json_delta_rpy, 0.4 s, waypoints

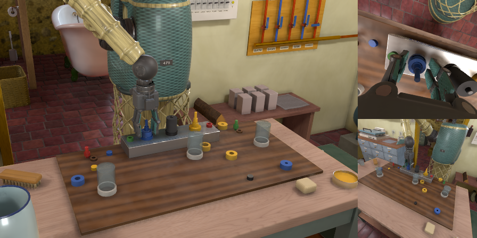R 635 -208 91, 1 1 -100, -10 100 1, 51. Camera 1878 -522 731, -85 30 -42, 32 95 3

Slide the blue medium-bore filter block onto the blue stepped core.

{"arm": {"position": {"x": 5.9, "y": -9.1, "z": 62.0}, "rotation": {"roll": -0.1, "pitch": 0.0, "yaw": 0.0}}}
